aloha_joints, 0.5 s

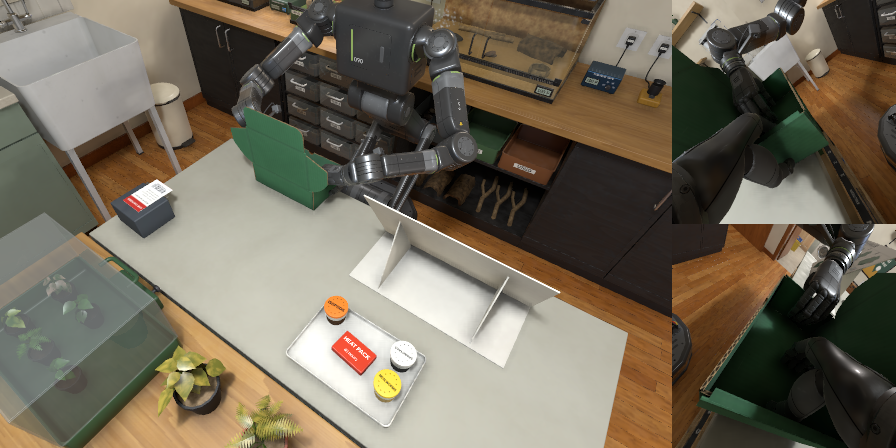R joints 57 25 -50 83 78 -76 -44, 508 -55 817, 1 1 -100, 8 100 1, 62, tips 15 8 124, 22 85 125, 4 85 125, -12 86 122, -28 88 109. L joints 51 36 -45 85 96 -73 -59, 488 115 824, 0 -22 -98, -2 98 -22, 12, tips 16 -36 122, 21 -62 124, 5 -63 124, -12 -65 121, -27 -65 109. Torso joints 249. Base. Camera 1211 633 1660, -55 -37 -75, -57 82 1
[0.891, 0.627, -0.784, 1.491, 1.679, -1.282, -1.029, 0.12, 0.016, -0.036, 0.122, 0.021, -0.062, 0.124, 0.005, -0.063, 0.124, -0.012, -0.065, 0.121, -0.027, -0.065, 0.109, 0.989, 0.431, -0.871, 1.451, 1.361, -1.335, -0.772, 0.64, 0.015, 0.008, 0.124, 0.022, 0.085, 0.125, 0.004, 0.085, 0.125, -0.012, 0.086, 0.122, -0.028, 0.088, 0.109, 0.249, 0.000, 0.000, 0.000]

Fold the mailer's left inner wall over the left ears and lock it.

[0.894, 0.625, -0.792, 1.492, 1.659, -1.276, -1.019, 0.00, 0.016, -0.063, 0.111, 0.020, -0.048, 0.120, 0.005, -0.054, 0.121, -0.012, -0.061, 0.121, -0.027, -0.062, 0.109, 0.982, 0.427, -0.882, 1.433, 1.355, -1.336, -0.783, 0.66, 0.013, 0.009, 0.124, 0.021, 0.085, 0.125, 0.004, 0.090, 0.126, -0.012, 0.086, 0.122, -0.028, 0.087, 0.109, 0.248, 0.000, 0.000, 0.000]
